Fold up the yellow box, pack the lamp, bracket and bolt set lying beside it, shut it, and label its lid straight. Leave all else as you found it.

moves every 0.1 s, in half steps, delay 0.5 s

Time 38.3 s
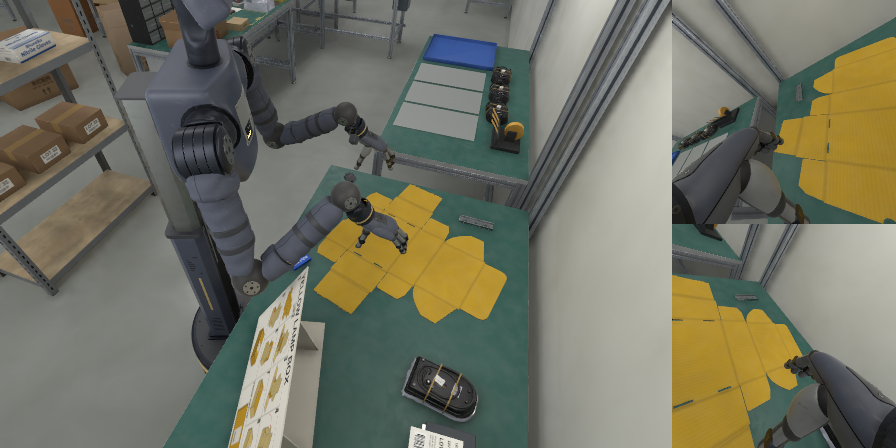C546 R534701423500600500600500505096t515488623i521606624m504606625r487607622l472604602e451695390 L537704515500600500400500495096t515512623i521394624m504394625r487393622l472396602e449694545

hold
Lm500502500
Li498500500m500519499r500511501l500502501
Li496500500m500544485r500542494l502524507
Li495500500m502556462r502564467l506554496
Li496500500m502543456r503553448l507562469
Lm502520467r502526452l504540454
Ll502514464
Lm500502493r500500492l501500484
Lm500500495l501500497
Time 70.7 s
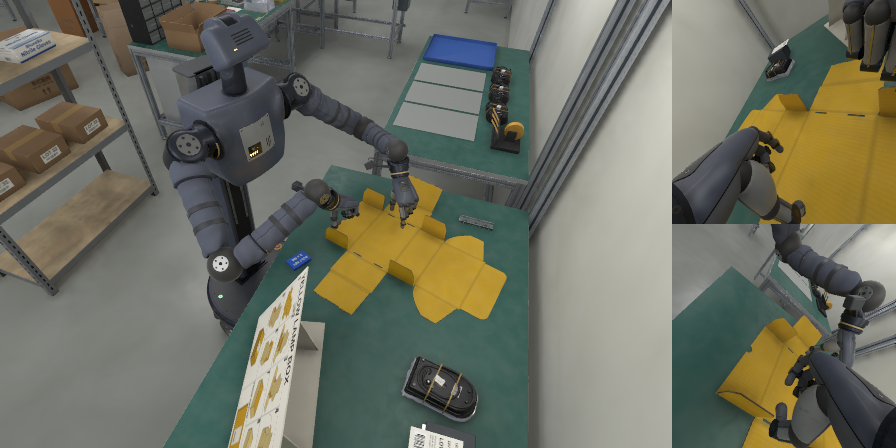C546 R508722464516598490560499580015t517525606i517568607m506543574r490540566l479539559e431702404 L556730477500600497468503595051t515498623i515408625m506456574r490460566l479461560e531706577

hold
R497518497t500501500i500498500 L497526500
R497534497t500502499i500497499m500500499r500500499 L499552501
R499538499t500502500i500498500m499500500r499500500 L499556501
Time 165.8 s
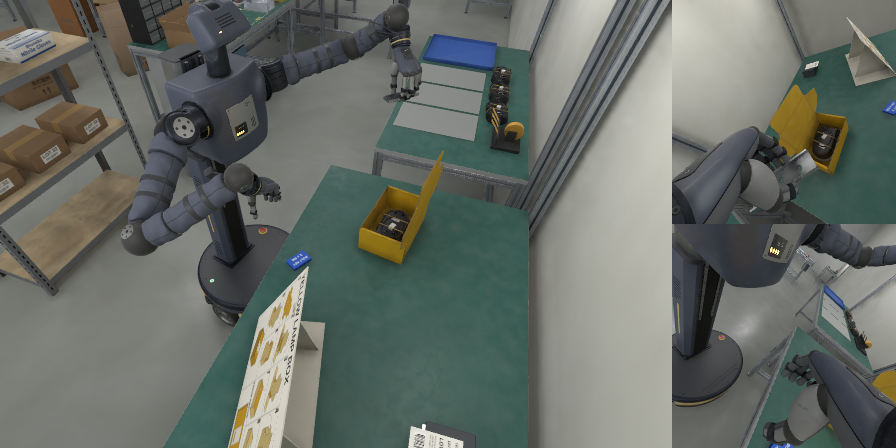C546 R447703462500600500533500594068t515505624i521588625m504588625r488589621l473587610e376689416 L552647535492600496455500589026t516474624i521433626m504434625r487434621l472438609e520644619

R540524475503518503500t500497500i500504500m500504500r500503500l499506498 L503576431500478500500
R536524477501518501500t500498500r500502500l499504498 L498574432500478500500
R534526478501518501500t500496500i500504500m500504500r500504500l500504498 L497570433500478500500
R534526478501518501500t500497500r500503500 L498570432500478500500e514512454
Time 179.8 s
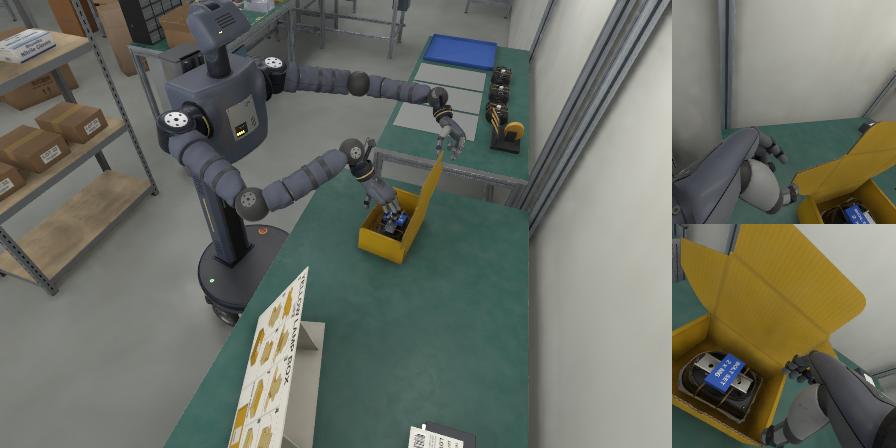C546 R539706462500600500589500454080t515499625i521594626m504594626r487594622l473594607e447680440 L598693518464562430411500546018t515476624i516430625m506457574r490460566l479461560e525672602

Rt500498500i498504500m500487497r500493500l499500500
Rt500494499i496508499m500464483r500467491l501482503
Rt500490498i495510498m501456463r502449468l505454491
Rt500491498i496508498m502464458r503456451l507445465
Rt500494499m502483469r502479456l504466452
Rm501495486r501495475l502489463
Rm500498493l499502485
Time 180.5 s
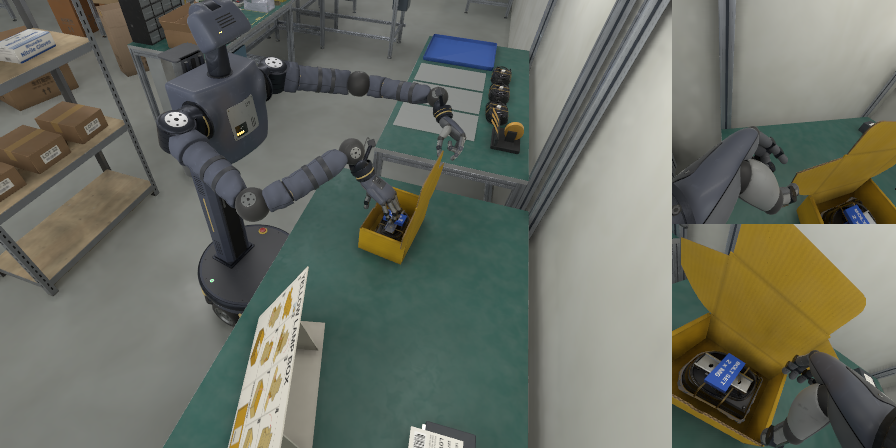C546 R539706462500600500589500454080t515499625i521595626m504591625r487593622l473594608e446680440 L598693518464562430411500546018t515476624i516430625m506457574r490460566l479461560e525672602

Rm500500495r500499497l501500497
R492498483507500496500t500505501i499495501r500500498l500501496
R477494453520500489500
R467490432530500485500t500507502i500493502
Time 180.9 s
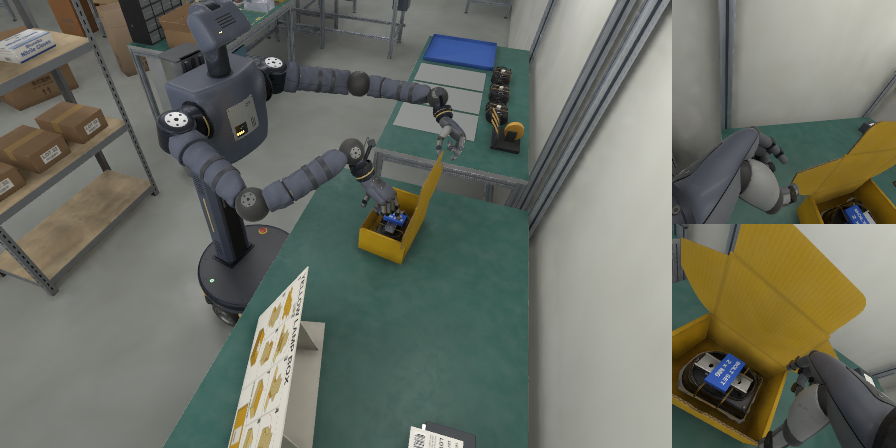C546 R539706462500600500589500454072t515488623i516606624m506544582r490541576l479537578e446680440 L598693518464562430411500546018t515476624i516430625m506457574r490460566l479461560e525672602

R469486424531500484500t500509502i500492502m500500499r500500499
R473484426531500484500t500504500i500495500m500501500
R479484429533500485500t500509500i500496500m500500501
R483482428533500485500t500507499i500491499m500500501
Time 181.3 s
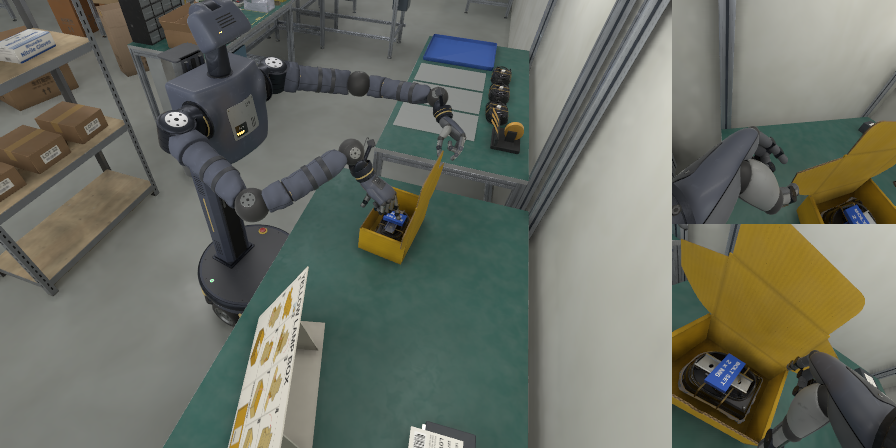C546 R538706461501600502589500454071t515489623i515605624m506543575r490540567l479539562e445681438 L599693519464561430411500546018t515476624i516430625m506457574r490460566l479461560e525672602

R487480426533500482500t500509500i500489500
R493478426533502482500t500509500i500489500
R503478428531502484500t500510500i500495500
R518476435531500484500t500509500i500490500
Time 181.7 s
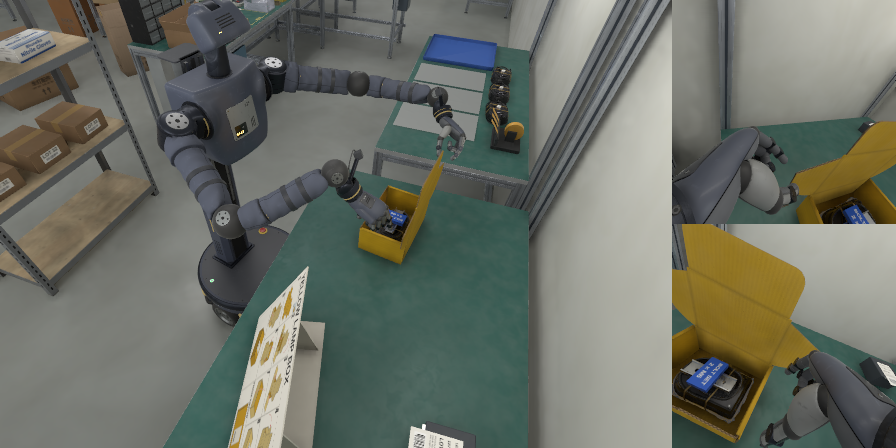C546 R532703446513596525589500454056t515498625i515595626m506544574r490540566l478539559e431687428 L598693518464562430411500546018t515476624i516430625m506457574r490460566l479461560e525672602

R533478445531500484500t500508500i500490500
R554486464527500485500t500509500i500488500
R577500490521500488500t500508500i500494500
R568504507514502492500t500500499m500500499
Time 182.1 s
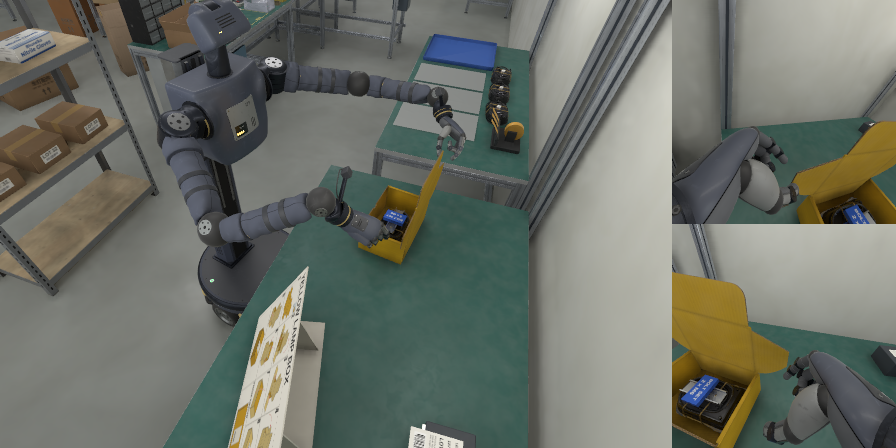C546 R530698431525584548589500453042t515507625i515585626m506544575r490540566l478539559e422689424 L598693518464562430411500546018t515476624i516430625m506457574r490460566l479461560e525672602

R534502509506502497500t500507498i501490498m500500498r500500499l501500499
Rt500502499i500496499m500500499r500500501l501500500
Rt501509499i501492499m500500499r500500499l501500499
Rt500499501i499504501m500500501r500500501l500500501
